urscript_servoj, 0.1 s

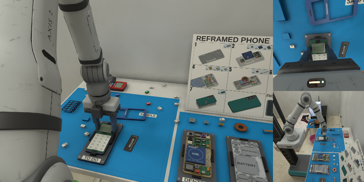R joints -16 38 124 0 17 15, 473 117 31, 2 0 -100, 2 -100 0, 52. Torso joints 537. Camera 0 -168 518, 80 27 -54, 29 -96 -6
servoj([-0.2769, 0.6667, 2.1683, -0.0018, 0.2886, 0.2578])
rq_move(135)
set_torso([0.537])

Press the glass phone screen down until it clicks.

servoj([-0.2768, 0.6634, 2.1688, -0.0016, 0.2918, 0.2576])
rq_move(116)
